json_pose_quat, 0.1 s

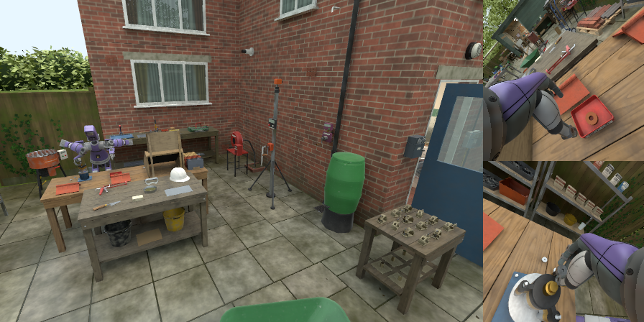R 493 -177 974, -1 0 -100, -23 -97 1, 21, tips 14 28 124, 23 65 125, 6 64 126, -10 41 59. L 495 231 1003, 3 9 -100, -100 -1 -3, 49, tips 15 -3 124, 15 -90 125, 6 -44 74, -10 -40 66. Base. Camera 4045 544 2097, -85 40 -34, 42 91 1
{"right": {"position": [0.493, -0.177, 0.974], "rotation": [0.002, 0.993, -0.117, -0.003], "gripper": 0.021, "thumb": [0.014, 0.028, 0.124], "index": [0.023, 0.065, 0.125], "middle": [0.006, 0.064, 0.126], "ring": [-0.010, 0.041, 0.059]}, "left": {"position": [0.495, 0.231, 1.003], "rotation": [0.043, -0.709, 0.703, 0.022], "gripper": 0.049, "thumb": [0.015, -0.003, 0.124], "index": [0.015, -0.090, 0.125], "middle": [0.006, -0.044, 0.074], "ring": [-0.010, -0.040, 0.066]}, "base": [0.000, 0.000, 0.000]}

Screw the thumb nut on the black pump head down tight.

{"right": {"position": [0.493, -0.178, 0.974], "rotation": [0.003, 0.993, 0.114, -0.003], "gripper": 0.025, "thumb": [0.014, 0.027, 0.124], "index": [0.023, 0.068, 0.125], "middle": [0.006, 0.066, 0.126], "ring": [-0.010, 0.041, 0.060]}, "left": {"position": [0.494, 0.231, 1.004], "index": [0.015, -0.091, 0.125]}}
